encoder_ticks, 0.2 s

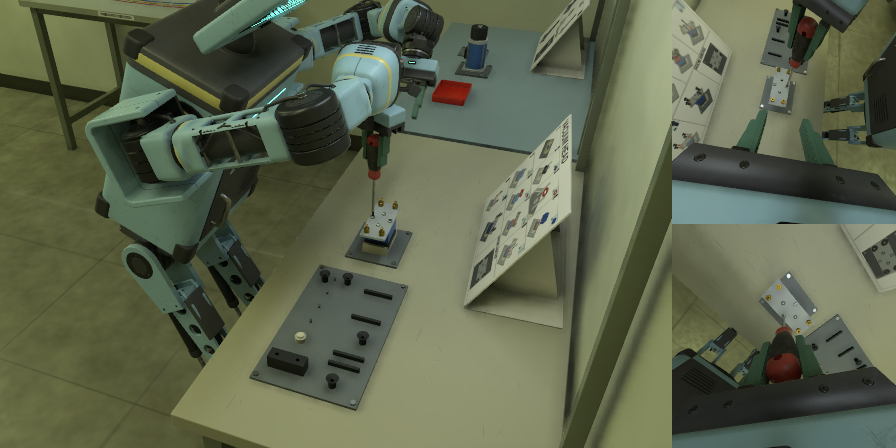R joints 132 9 -90 103 110 -88 31, 376 36 231, 0 1 -100, 88 -47 -1, 33. L joints 116 72 -76 123 126 -71 -39, 387 205 263, 0 -66 -75, -100 0 0, 46. Torso joints 441. Base. Camera 694 -1068 856, -28 77 -57, 94 35 1
3553,2150,1018,3216,3296,1051,2404,33,3364,2868,1186,3445,3481,1243,1602,46,441,0,0,2048

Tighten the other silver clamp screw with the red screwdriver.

3590,2146,979,3218,3323,1096,2735,1,3368,2867,1189,3444,3484,1240,1604,46,438,0,0,2048
